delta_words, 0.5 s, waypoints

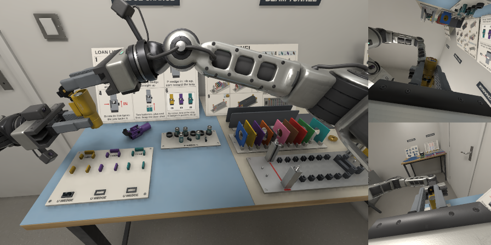R -206 112 283, -97 23 -7, -7 -2 100, 22. L -217 204 292, 99 -12 10, -10 0 99, 28. Base. Camera 396, 0 60 80, 100 0 0

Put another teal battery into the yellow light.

R right 69 down 33 away 43 tipaway 2 tipright 31 open 3 L right 0 close 28 B500500500
